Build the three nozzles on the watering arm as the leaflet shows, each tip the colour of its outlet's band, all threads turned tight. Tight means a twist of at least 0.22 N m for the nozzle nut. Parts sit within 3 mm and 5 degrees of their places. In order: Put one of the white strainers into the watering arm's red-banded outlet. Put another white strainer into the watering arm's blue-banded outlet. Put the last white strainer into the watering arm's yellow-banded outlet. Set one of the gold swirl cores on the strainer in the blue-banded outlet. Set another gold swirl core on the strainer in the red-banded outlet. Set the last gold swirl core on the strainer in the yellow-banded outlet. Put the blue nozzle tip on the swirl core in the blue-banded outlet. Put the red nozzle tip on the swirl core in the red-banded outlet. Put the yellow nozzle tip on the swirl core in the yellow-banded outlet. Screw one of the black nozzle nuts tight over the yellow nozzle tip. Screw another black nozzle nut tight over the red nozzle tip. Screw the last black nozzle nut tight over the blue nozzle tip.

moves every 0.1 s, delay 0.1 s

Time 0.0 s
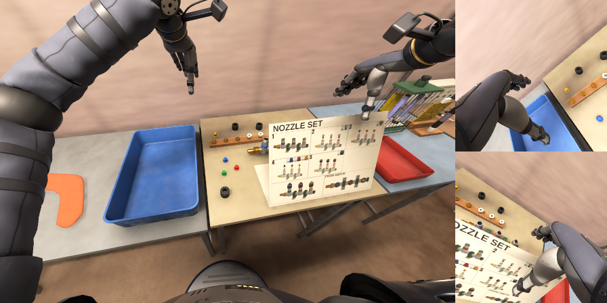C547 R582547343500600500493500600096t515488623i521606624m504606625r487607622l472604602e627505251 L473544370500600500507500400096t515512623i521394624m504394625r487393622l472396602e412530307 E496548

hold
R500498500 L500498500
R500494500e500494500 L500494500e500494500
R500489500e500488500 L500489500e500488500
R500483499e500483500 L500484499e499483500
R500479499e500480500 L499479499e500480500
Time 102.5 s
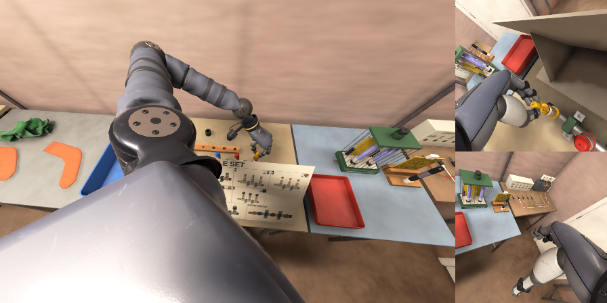C558 R638543221500600500583500556096t515488623i521606624m504606625r487607622l472604602e581502135 L534638340501600500414501552008t515467624i524444626m506443625r490458558l478459552e446550362 E557558

hold
L499504500
L498509499
L499511499
L500510500
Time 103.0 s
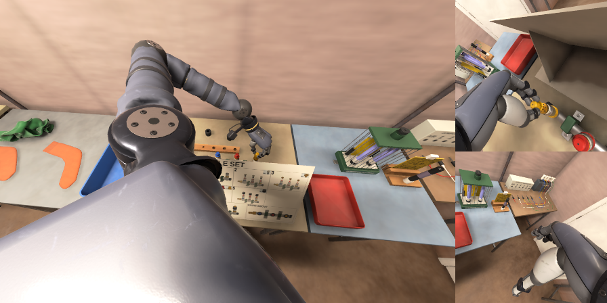C558 R638543221500600500583500556096t515488623i521606624m504606625r487607622l472604602e581502135 L534639340501600500414501552008t515467624i524444626m506443625r490458558l478459552e446551362 E557558

L500508500
L500506500
L500505500
L500504500
hold
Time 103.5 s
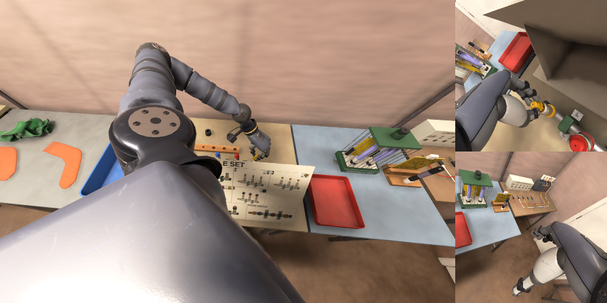C558 R638543221500600500583500556096t515488623i521606624m504606625r487607622l472604602e581502135 L534644340501600500414501552008t515467624i524444626m506443625r490458558l478459552e448553363 E557558

hold
Lt502494499i499504499m500502499
Lt501498500i500501500m500501500
Lt500501500i500499500m500499500
Lt500502500i500498500m500498500
Lt500503500i500497500m500496500
Lt500504500i500496500m500495500
Lt500511500i500486500m500488500r500502503l501502502
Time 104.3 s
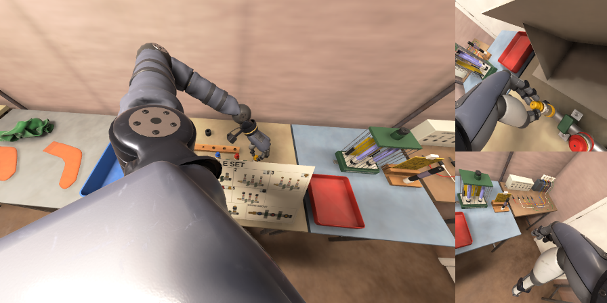C558 R638544221500600500583500556096t515488623i521606624m504606625r487607622l472604602e581502135 L533644340501600500414501552014t515470625i525441626m506440626r490458558l478459552e448553363 E557558

Lt500515500i499482500m500483500r500501505l500501504
Lt500510500m500487500
Li499493499r500500503l500500503
Lr500500502
Lr500500502l500500502
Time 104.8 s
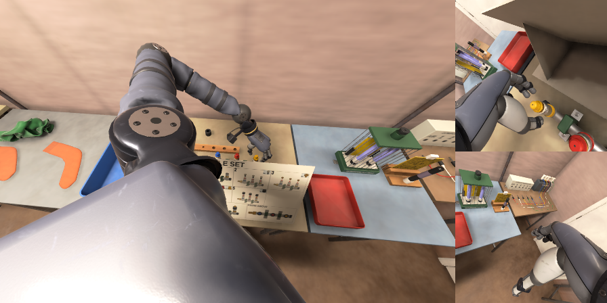C558 R638543221500600500583500556096t515488623i521606624m504606625r487607622l472604602e581502135 L534644340501600500414501552046t514484625i523423625m506423626r490459564l478460557e448553363 E557558

Lr500500502
Ll501500501
Lr500501501
Ll501501501
L499498500
L499489501
L497481504
L489482517
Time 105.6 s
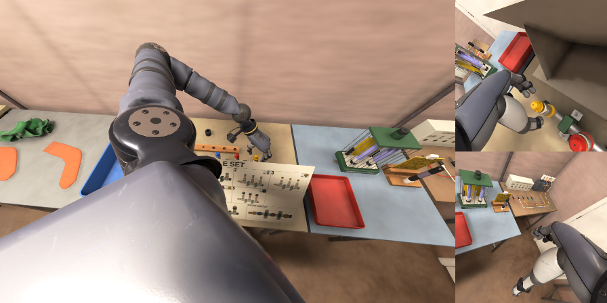C558 R638544221500600500583500556096t515488623i521606624m504606625r487607622l472604602e581502135 L533642340501600500414501552046t514484625i523422625m506423626r490460566l479461560e447552362 E557558

L481488530500499500500
L476498539500498500500
L474507542500498500500
L475514542500498501500
L476518541500498501500
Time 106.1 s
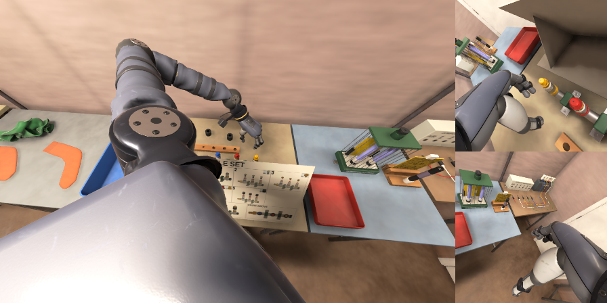C558 R638543221500600500583500556096t515488623i521606624m504606625r487607622l472604602e581502135 L524638356501600500413501550046t514484625i523422625m506423626r490460566l479461560e438549359 E557558

L477520539500498500500
L477522538
L476523538501499500500
L476523538501498500500
L479524535e516510506
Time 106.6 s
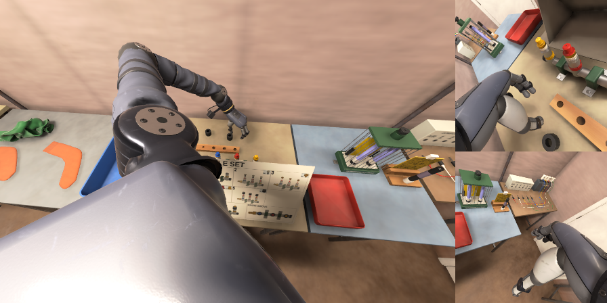C558 R638543221500600500583500556096t515488623i521606624m504606625r487607622l472604602e581502135 L509650379501600500411500547046t514484625i523422625m506423626r490460566l479461560e440553360 E557558

L482524530500499501500
L489522521
L493520511501499500500
L497511504501499500500
hold
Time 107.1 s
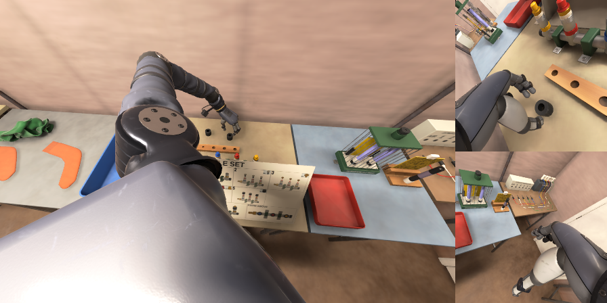C558 R638543221500600500583500556096t515488623i521606624m504606625r487607622l472604602e581502135 L502661390500600500411500545046t514484625i523422625m506423626r490460566l479461560e447558361 E557558

hold
hold
L502507499e500508498
L504514498e503515498
L503518498e506516498
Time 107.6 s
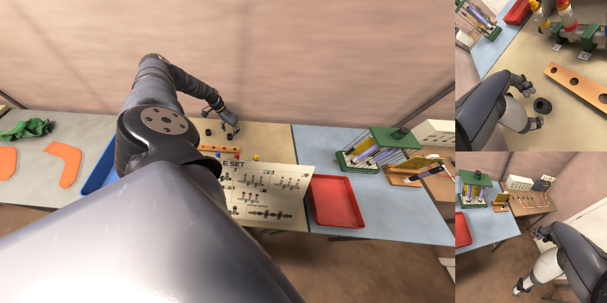C558 R638543221500600500583500556096t515488623i521606624m504606625r487607622l472604602e581502135 L502663391500600500410500545046t514484625i523422625m506423626r490460566l479461560e448560361 E557558

L502517499e506516498
L501513499e504513498
L500509499
L500504500
hold
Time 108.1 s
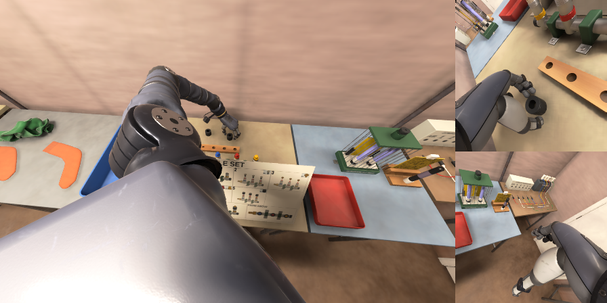C558 R638543221500600500583500556096t515488623i521606624m504606625r487607622l472604602e581502135 L503671390500600500410500544046t514484625i523422625m506423626r490460566l479461560e450567360 E557558

hold
hold
Lt501494500i500504501m500505500
hold
Lt500494500i500505500m500505500
Lt500494500i500507500m500506500
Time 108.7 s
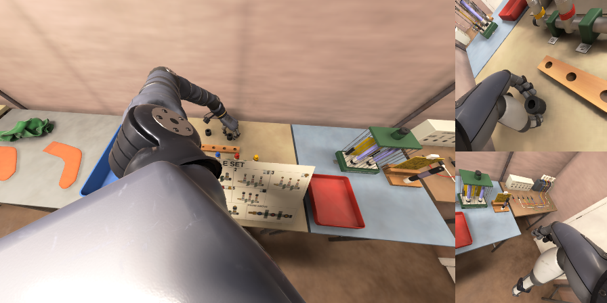C558 R638543221500600500583500556096t515488623i521606624m504606625r487607622l472604602e581502135 L503671390500600500410500545036t515478625i523426626m506428626r490460566l479461560e450567360 E557558

Lt500494500i500507500m500506500
Lt500499500i500506500m500501500
Lt500494498i500503499m500502499
Lt501487497i499505498m500505498r500500498l500500498
Lt502480495i499507498m500508497r500500497l500500497
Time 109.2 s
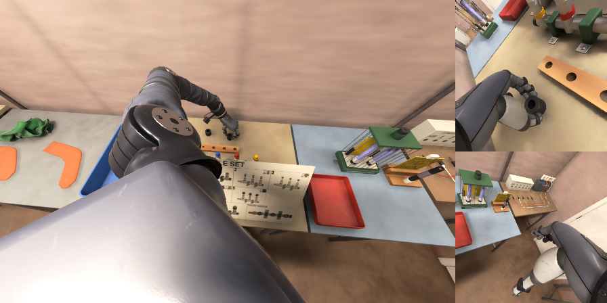C558 R638543221500600500583500556096t515488623i521606624m504606625r487607622l472604602e581502135 L503671390500600500410500544031t515476625i524431626m506430626r490460566l479461559e450567360 E557558

Lt502480495i499509498m500509497l501500497
L500498500t502481495r500500497l501499497
L500495500t502482495i499510498r500500497
L500488499m499509497r500500497l500500498
L502481497r500500497l500500498e488488499
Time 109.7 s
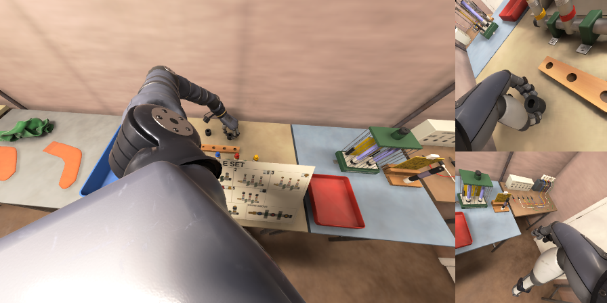C558 R638543221500600500583500556096t515488623i521606624m504606625r487607622l472604602e581502135 L503670390500600500410500545029t515475625i524431626m507431625r491460561l479460555e450566360 E557558

L505474491500501500500e483485498
L511469481i498510497r499499497l500499498e483479499
L516467472500502500500
L520468467
L521470464499502500500r500499499l500499499
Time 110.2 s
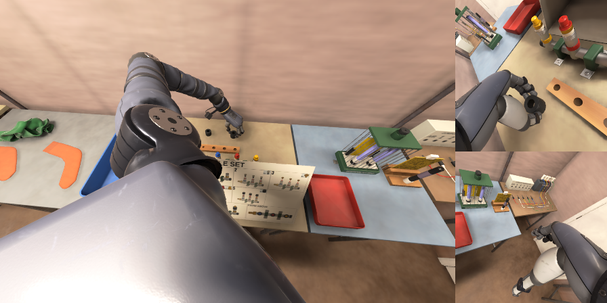C558 R638543221500600500583500556096t515488623i521606624m504606625r487607622l472604602e581502135 L509655381500600501411500546028t515475624i524431626m506431625r490459557l479459552e442557359 E557558

L522471464
L522472464500502500500
L522472463r500498499
L522473463499501500500
L523475461499502499500
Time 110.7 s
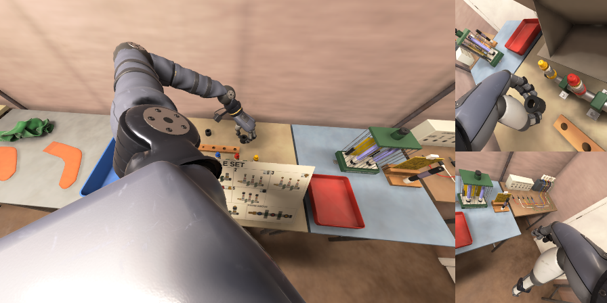C558 R638543221500600500583500556096t515488623i521606624m504606625r487607622l472604602e581502135 L522638359500600501413500549028t515475624i524431625m506431625r490457556l478459551e436550358 E557558

L523480461
L523486462500501500500
L520493468499501500500
L514501477499501500500
L508505486
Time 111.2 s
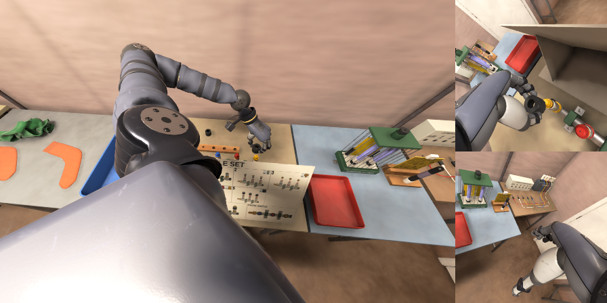C558 R638544221500600500583500556096t515488623i521606624m504606625r487607622l472604602e581502135 L532632342500600500414500552028t515475624i524431625m506431625r490457556l478459551e440552359 E557558

hold
hold
hold
hold
L500505500
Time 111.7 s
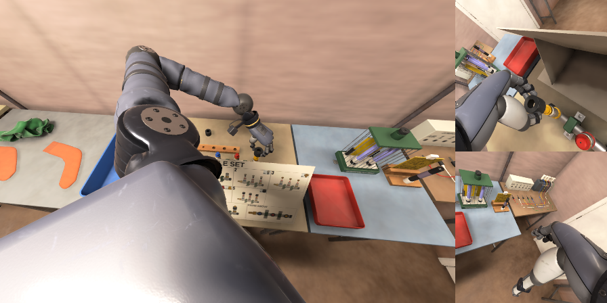C558 R638543221500600500583500556096t515488623i521606624m504606625r487607622l472604602e581502135 L534633340500600500414500552028t515475624i524431625m506431625r490457556l478459551e442553360 E557558

L499511500
L499515500
L499516501
L500516500
L500515499
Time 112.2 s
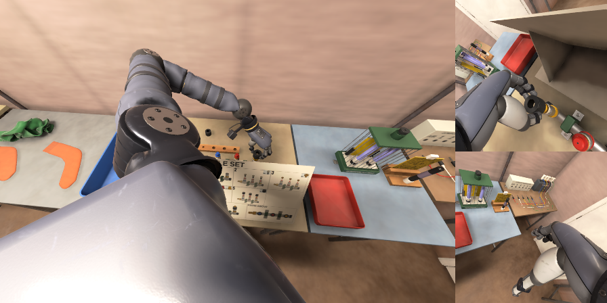C558 R638543221500600500583500556096t515488623i521606624m504606625r487607622l472604602e581502135 L533639340500600500414500552028t515475624i524431625m506431625r490457556l478459551e443555360 E557558

L500512500
L500510500e505500502
L500509500e505500502
L500507501
L499507500
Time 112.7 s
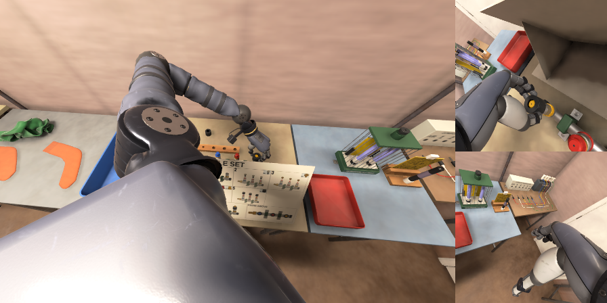C558 R638543221500600500583500556096t515488623i521606624m504606625r487607622l472604602e581502135 L533645340500600500414500552028t515475624i524431625m506431625r490457556l478459551e446557361 E557558

L500505500
hold
hold
hold
L501500500500508500500
L501499500500516500500
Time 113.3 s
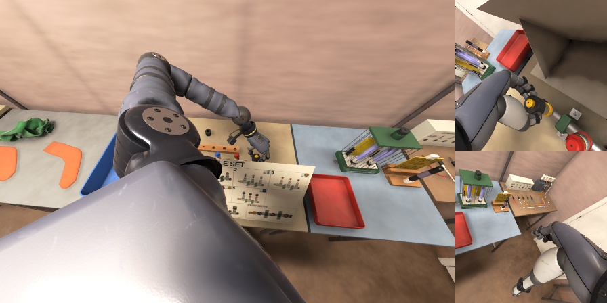C558 R638543221500600500583500556096t515488623i521606624m504606625r487607622l472604602e581502135 L533647340500600500414500552028t515475625i524432625m506431625r490457556l478459551e447558361 E557558

L501499500500524500500
L500499500500530500500
L500499500500539500500
L501499500500546500500
L501499500500549500500e539511504
